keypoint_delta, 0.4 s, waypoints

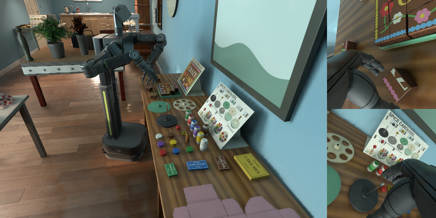R -90 518 1213, 0 100 0, 99 0 -15, 81, tips 13 -10 103, 18 89 104, 3 90 105, -11 90 102, -24 88 86. L -124 736 1640, -34 94 -4, -59 -25 -77, 63, tips 13 -1 105, 20 -77 105, 6 -77 105, -9 -33 56, -18 -33 50. Base. Camera 806, 1 53 85, 100 -2 0

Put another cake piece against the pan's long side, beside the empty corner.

R500500500500500500500500500t500500500 L503533500501500505495498499t500500500i500500500m500500500r500500500l501500499 B500500500
